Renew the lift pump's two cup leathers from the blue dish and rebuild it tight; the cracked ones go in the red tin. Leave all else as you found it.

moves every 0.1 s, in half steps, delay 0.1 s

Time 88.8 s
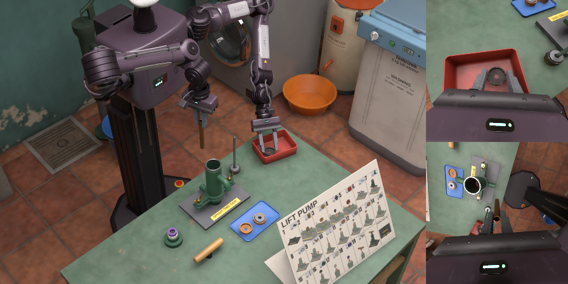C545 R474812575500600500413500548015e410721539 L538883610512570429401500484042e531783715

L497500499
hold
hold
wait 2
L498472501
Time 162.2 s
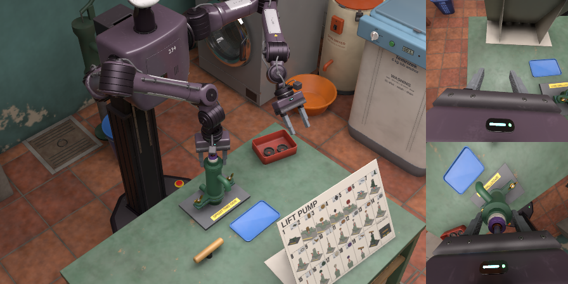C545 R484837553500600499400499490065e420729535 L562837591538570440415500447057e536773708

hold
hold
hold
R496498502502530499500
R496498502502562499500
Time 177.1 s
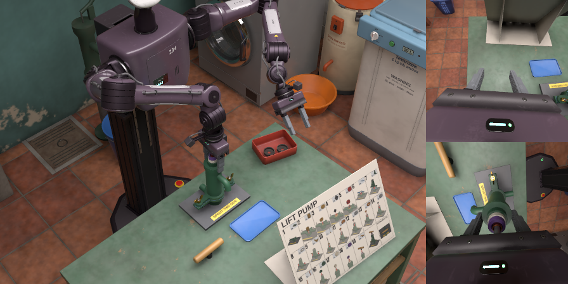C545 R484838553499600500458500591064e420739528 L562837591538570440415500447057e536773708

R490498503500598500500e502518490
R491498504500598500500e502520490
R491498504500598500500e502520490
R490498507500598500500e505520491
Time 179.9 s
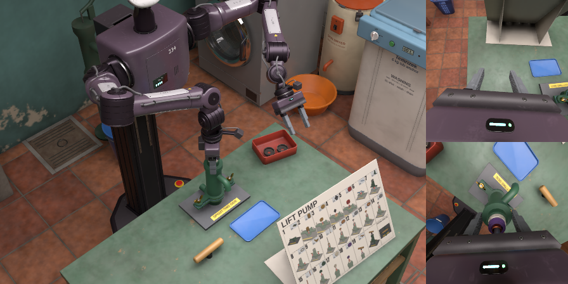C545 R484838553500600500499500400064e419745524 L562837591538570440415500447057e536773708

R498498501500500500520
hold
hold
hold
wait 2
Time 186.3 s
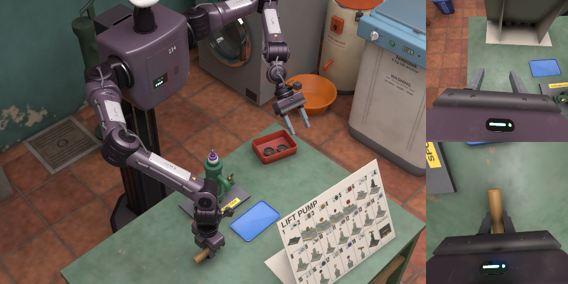C545 R478884496500600500567500425023e417776517 L562837591538570440415500447057e536773708

hold
R497470504
R498442510
R500420527
R502410546
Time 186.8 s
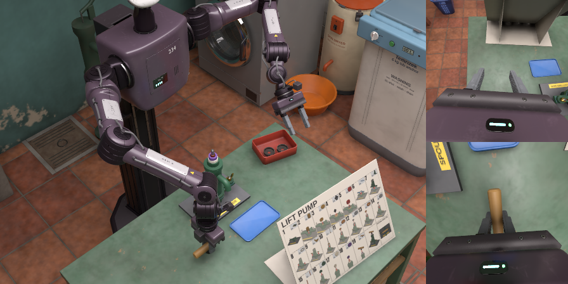C545 R479873499500600500567500425023e413771516 L562837591538570440415500447057e536773708

R503406556e487454502
R504406563e491452504
R504408563e495452507
R503408561500500500500e500442513
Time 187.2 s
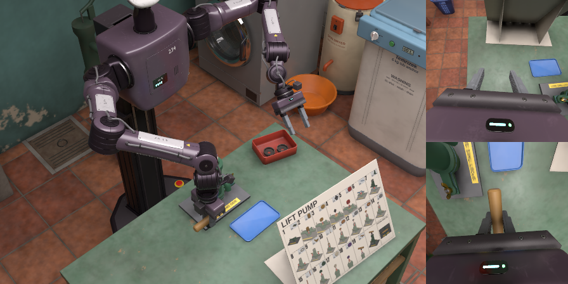C545 R480853511500600500567500425023e409760517 L562837591538570440415500447057e536773708

R504408563e505432520
R504408563e509424527
R504408563e510424533
R502408564e508426539
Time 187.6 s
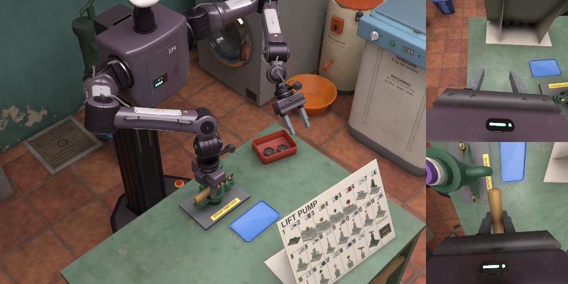C545 R481832525501600499567499425023e409743522 L562837591538570440415500447057e536773708

R502412568e508428543
R505420573e509438542
R506436580e516454537
R505452582e518458538
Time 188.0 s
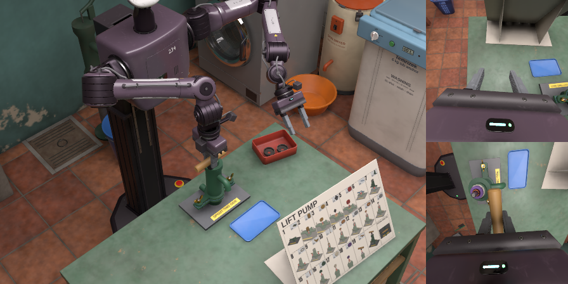C545 R483815541500600499567499425023e409730531 L562837591538570440415500447057e536773708

R504474567e517470530
R503488547
R500496527
R497498512
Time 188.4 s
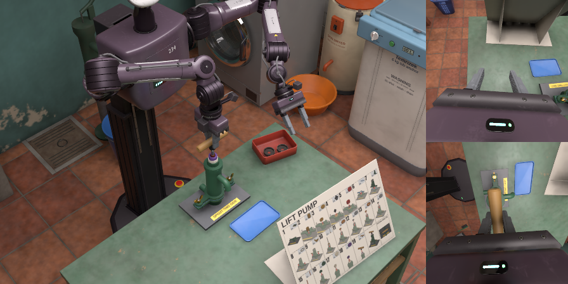C545 R484811552500600500566500425023e411725535 L562837591538570440415500447057e536773708

R496500506500500500500
hold
hold
hold
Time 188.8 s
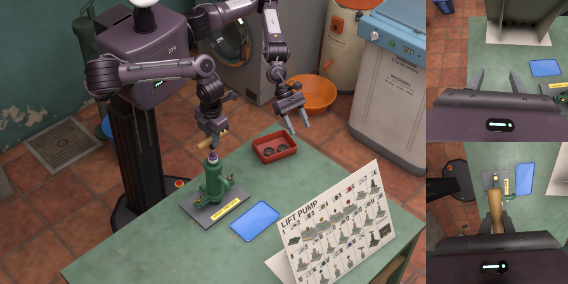C545 R484812553500600500566500425023e412725535 L562837591538570440415500447057e536773708

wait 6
R495498498
hold
hold
hold
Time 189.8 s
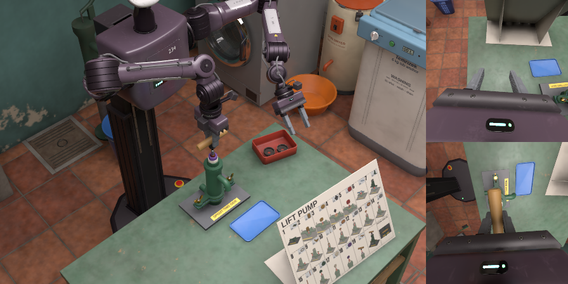C545 R483812553500600500566500425023e411725535 L562837591538570440415500447057e536773708

R498514501
R500528500
R499532498
R497528499
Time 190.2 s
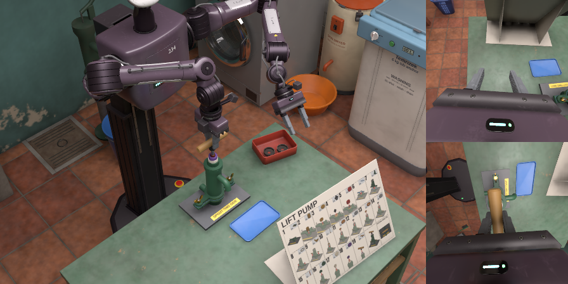C545 R484816553500600500567500425023e413728534 L562837591538570440415500447057e536773708

R496522500
R496516500
R496514500
R497518499500500500500
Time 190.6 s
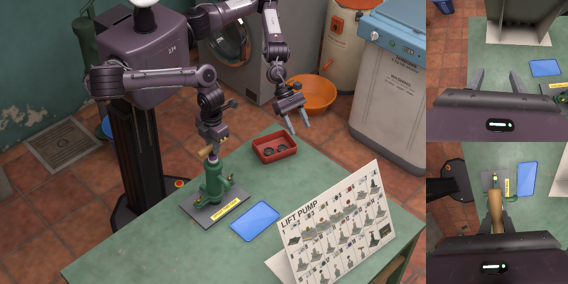C545 R484820553500600500566500425023e414729532 L562837591538570440415500447057e536773708

R497522499
R495526498
hold
R495522498
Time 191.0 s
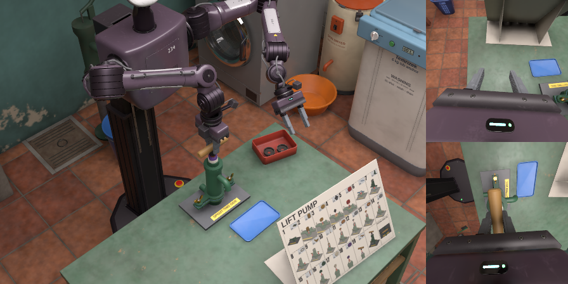C545 R484820553500600500566500425023e414730532 L562837591538570439415500447057e536773707

R495512498
R495502498
R496496500
R496490500
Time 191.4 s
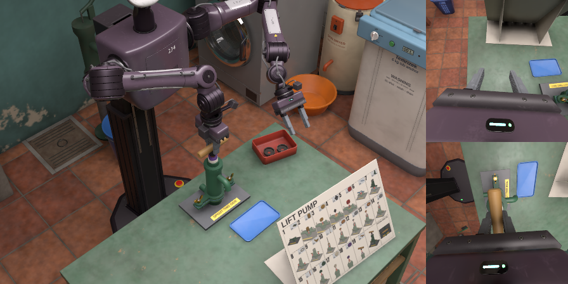C545 R484820553500600500566500425023e414730532 L562838591538570440415500447057e536773708

R494486501e500488509
R495486503
R496490502
hold
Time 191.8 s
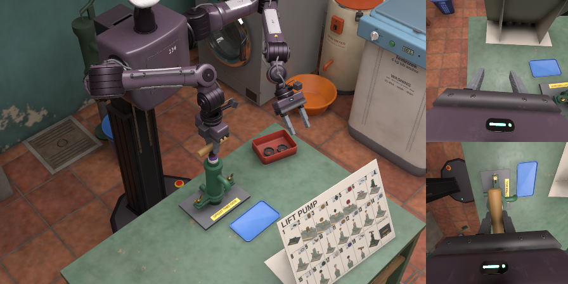C545 R484819553500600500566500425023e413728533 L562837591538570440415500447057e536773708

hold
hold
hold
R496500500
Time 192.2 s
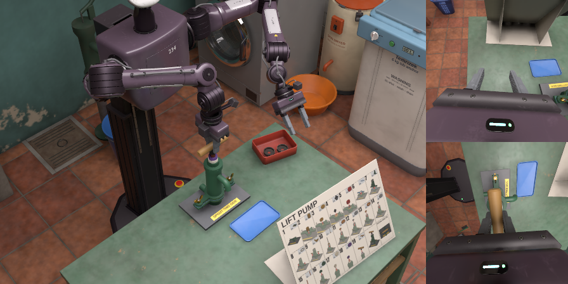C545 R484818553500600500566500425023e413728533 L562837591538570440415500447057e536773708

R496504500
R496504500
R496500500500500500540
R496498500500500500540
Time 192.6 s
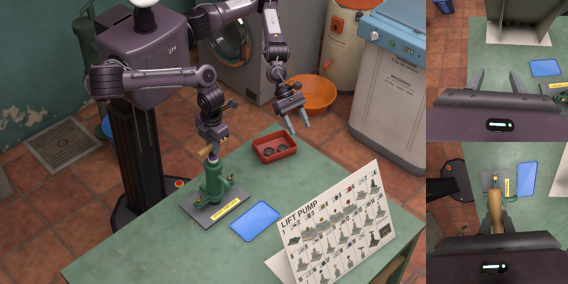C545 R484820553500600500566500425023e413729533 L562837591538570440415500447057e536773708

R496498502500500500540
R496498502500500500540
R496500500500500500532
hold
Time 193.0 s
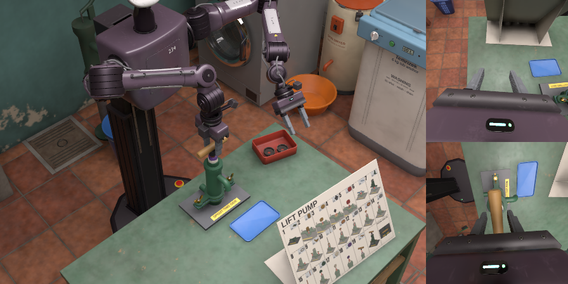C545 R484819553500600500566500425060e413729533 L562837591538570440415500447057e536773708

hold
hold
hold
hold
R498476501
